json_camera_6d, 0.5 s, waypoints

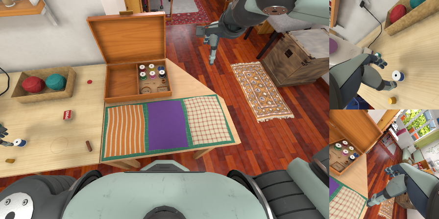R 145 -191 437, 0 47 88, 0 -88 47, 81, tips 13 -10 103, 18 89 104, 3 90 105, -11 90 102. L -645 122 543, 0 47 88, 79 54 -29, 49, tips 12 -8 105, 20 -70 105, 6 -71 105, -8 -34 55. Base. Head 0 62. Camera 1364, 0 -47 -88
{"right": {"position": [0.145, -0.191, 0.437], "rotation": [-1.000, 0.000, -0.002, -0.001, -0.884, 0.468], "gripper": 0.081, "thumb": [0.013, -0.010, 0.103], "index": [0.018, 0.089, 0.104], "middle": [0.003, 0.090, 0.105], "ring": [-0.011, 0.090, 0.102]}, "left": {"position": [-0.645, 0.122, 0.543], "rotation": [0.610, -0.701, 0.370, 0.792, 0.538, -0.288], "gripper": 0.049, "thumb": [0.012, -0.008, 0.105], "index": [0.020, -0.070, 0.105], "middle": [0.006, -0.071, 0.105], "ring": [-0.008, -0.034, 0.055]}, "base": [0.000, 0.000, 0.000], "head": [-0.001, 1.084]}

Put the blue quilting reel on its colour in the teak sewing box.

{"right": {"position": [0.145, -0.192, 0.437], "rotation": [-1.000, 0.000, -0.002, -0.001, -0.884, 0.468], "gripper": 0.081, "thumb": [0.013, -0.010, 0.103], "index": [0.018, 0.089, 0.104], "middle": [0.003, 0.090, 0.105], "ring": [-0.011, 0.090, 0.102]}, "left": {"position": [-0.645, 0.143, 0.588], "rotation": [0.609, -0.699, 0.375, 0.793, 0.539, -0.283], "gripper": 0.050, "thumb": [0.012, -0.008, 0.105], "index": [0.020, -0.070, 0.105], "middle": [0.006, -0.071, 0.105], "ring": [-0.008, -0.034, 0.056]}, "base": [0.000, 0.000, -0.001], "head": [-0.001, 1.083]}
